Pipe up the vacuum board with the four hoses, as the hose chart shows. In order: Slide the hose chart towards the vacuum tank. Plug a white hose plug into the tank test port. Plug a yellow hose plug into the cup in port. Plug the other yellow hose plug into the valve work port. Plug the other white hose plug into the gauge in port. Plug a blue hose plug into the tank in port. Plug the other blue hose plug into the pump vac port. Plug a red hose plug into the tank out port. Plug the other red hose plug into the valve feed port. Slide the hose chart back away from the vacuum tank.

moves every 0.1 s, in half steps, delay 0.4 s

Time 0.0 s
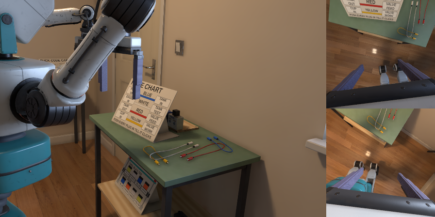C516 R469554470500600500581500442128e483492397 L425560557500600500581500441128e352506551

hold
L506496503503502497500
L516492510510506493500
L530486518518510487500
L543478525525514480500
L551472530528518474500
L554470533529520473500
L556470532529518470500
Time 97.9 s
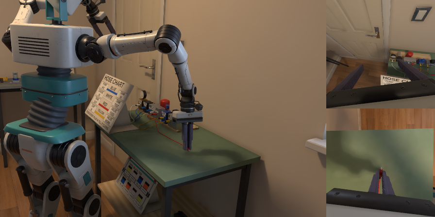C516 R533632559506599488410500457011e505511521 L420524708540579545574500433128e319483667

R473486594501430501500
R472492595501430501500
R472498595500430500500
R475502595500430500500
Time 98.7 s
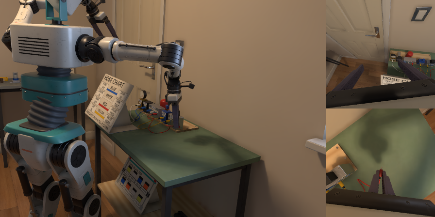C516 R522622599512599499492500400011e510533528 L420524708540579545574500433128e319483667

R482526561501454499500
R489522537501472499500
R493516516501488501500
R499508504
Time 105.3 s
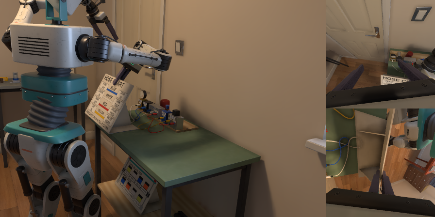C516 R435587665444583499426450454009e501541597 L420524708540579545574500433128e319483667

R510500490
R518498476
R529498459500498500500
R539498449500496500500
R546498444500494500500
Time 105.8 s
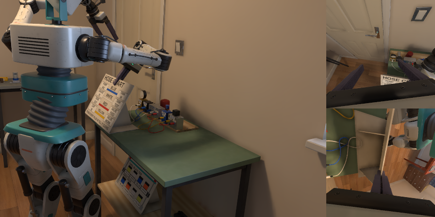C516 R436587665444583500426450454003e501541596 L420524708541579545574500433128e319483667

R549498444500494500500
R552498447500494500500
R554498450500494500500
R556500451500494500500
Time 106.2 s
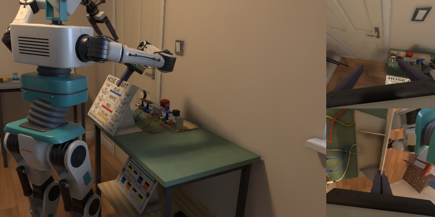C516 R444586654444583499427450453003e507541585 L420524708541579545574500433128e319483667

R559500457500494500500
R563500464500492500500
R567498471500492500500
R568498482500494500500
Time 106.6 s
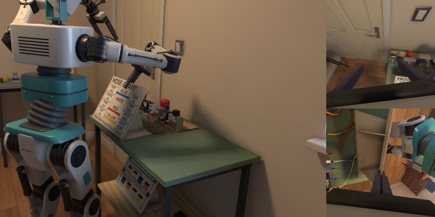C516 R454586644444583497429450450003e510540575 L420524708541579545574500433128e319483667

R566500492500494500500
R552502501
R538502507500496500500
R524500507
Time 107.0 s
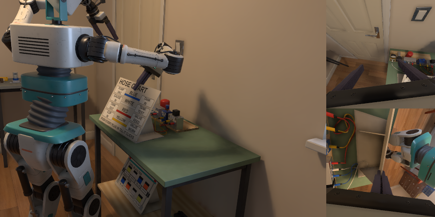C516 R468586637444583494432450446003e513539567 L420524708541579545574500433128e319483667

R513500504
R504500501501500499500
hold
hold
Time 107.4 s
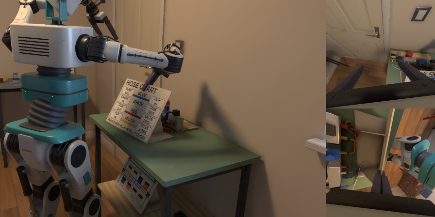C516 R479586637444582491434449444003e512539568 L420524708540579545574500433128e319483667

hold
R500500500500500500537
hold
hold
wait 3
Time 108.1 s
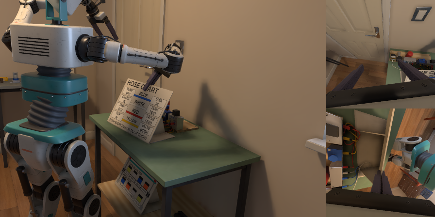C516 R480587637445583491434450444003e512539568 L420524708540579545574500433128e319483667

hold
hold
R503494500
R511482503
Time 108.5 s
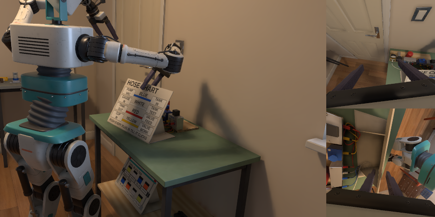C516 R480587637445583491434450444040e512539568 L420524708540579545574500433128e319483667

R524464504e502478507
R535446507e500474511
R531434500501500496500
R504434487503496486500
R484442476504494479500
R477452475505496480500
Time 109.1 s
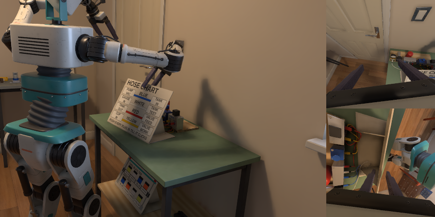C516 R483581638445583491434450444040e513535570 L420524708540579545574500433128e319483667

R480466480503498486500
R489480489500498492500
R496490496500498497500
hold
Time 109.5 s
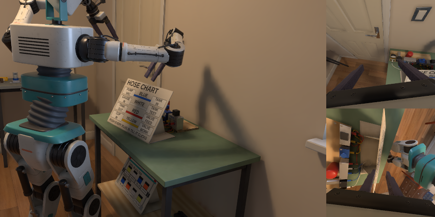C516 R484569635453588492431458441040e513531568 L420524708540579545574500433128e319483667

R499500499
R500500500500500500500
hold
hold
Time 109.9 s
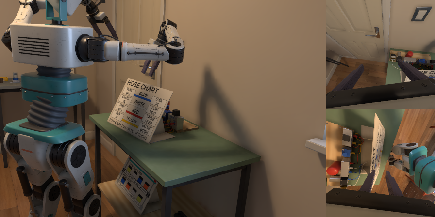C516 R481563632460591493429464440040e513528567 L420524708540579545574500433128e319483667

hold
hold
hold
hold
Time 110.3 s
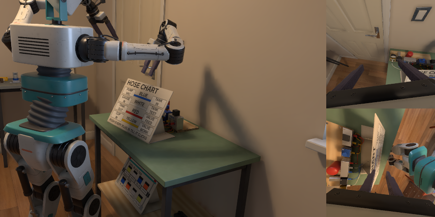C516 R481563632460591493429464440040e513528567 L420524708540579545574500433128e319483667

hold
hold
hold
hold
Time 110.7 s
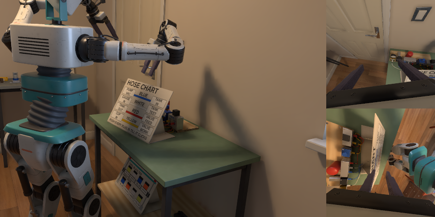C516 R481563632460591493429464440040e513528567 L420524708540579545574500433128e319483667

done
